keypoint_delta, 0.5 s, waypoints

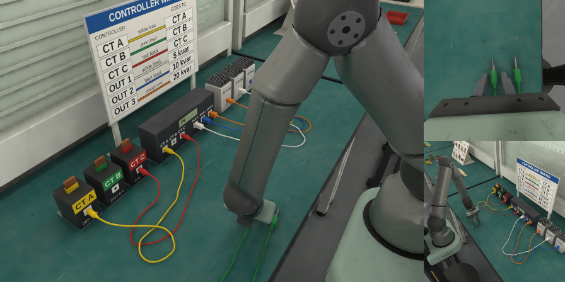R 110 667 537, 22 85 48, 91 0 -42, 30. Base. Camera 684, 0 62 78, 100 0 0

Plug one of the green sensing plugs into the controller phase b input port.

R499490501526500488472500514
